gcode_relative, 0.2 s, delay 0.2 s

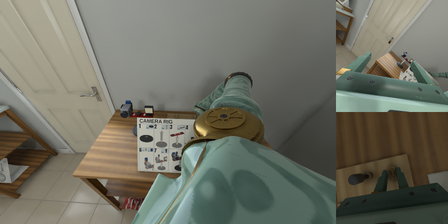R 65 -707 46, -41 -19 -89, -41 91 -1, 25. L 370 249 344, 68 -73 -7, -64 -64 43, 110. Base. Head -63 38. Camera 71 -77 646, 36 -70 -62, -89 -46 0

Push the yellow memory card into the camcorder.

T1 G91 G1 X0.0 Y0.0 Z0.0 A0.0 B0.0 C0.0 S0.0
